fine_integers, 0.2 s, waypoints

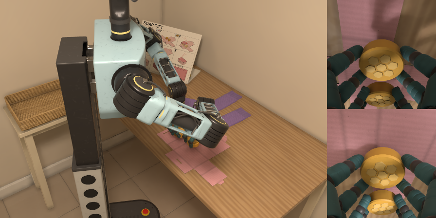R 356 68 55, -10 15 -98, -82 -57 0, 45, tips 19 -29 131, 19 32 131, -19 28 131, -19 -25 130. L 309 134 54, 9 -14 -99, 82 58 -1, 45, tips 19 30 131, 19 -30 131, -19 -28 130, -19 27 131. Base. Camera 27 -948 1032, 14 78 -61, 99 -16 3
35617,6756,5457,-27033,14139,2460,4515,1883,-2912,13093,1857,3223,13097,-1857,2780,13071,-1857,-2549,13034,30913,13393,5353,13765,26573,-1233,4469,1869,3044,13053,1857,-3044,13097,-1857,-2761,13040,-1857,2737,13057,0,0,0

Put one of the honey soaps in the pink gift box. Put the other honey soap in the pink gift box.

35524,6759,5519,-27045,14145,2433,3068,1861,-1918,12903,1857,1769,12810,-1857,1633,12817,-1857,-1680,12812,30816,13385,5416,13753,26549,-1247,3018,1857,2293,12923,1857,-1790,12844,-1857,-1896,12830,-1857,1795,12813,165,-1866,-765
